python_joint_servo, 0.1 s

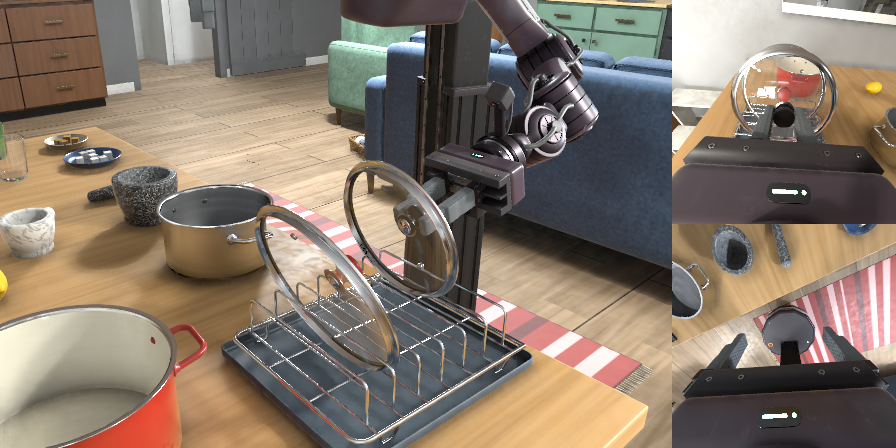R joints 142 3 -128 101 -46 45 -172, 443 8 322, 0 0 -100, 0 -100 0, 110. L joints -37 17 61 99 -37 7 33, 337 652 165, 92 30 -25, 31 -95 0, 29. Torso joints 735. Base. Camera 658 1217 439, -34 -85 -40, -93 37 0
right.servo_j([2.478, 0.059, -2.233, 1.768, -0.809, 0.781, -3.005])
right.gripper.move(0.110)
left.servo_j([-0.638, 0.301, 1.068, 1.723, -0.638, 0.127, 0.584])
left.gripper.move(0.029)
torso.move(0.735)
base.move(0.000, 0.000, 0.000)

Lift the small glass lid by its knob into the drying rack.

right.servo_j([2.477, 0.058, -2.233, 1.767, -0.809, 0.781, -3.005])
left.servo_j([-0.618, 0.264, 1.036, 1.652, -0.603, 0.229, 0.504])
left.gripper.move(0.001)
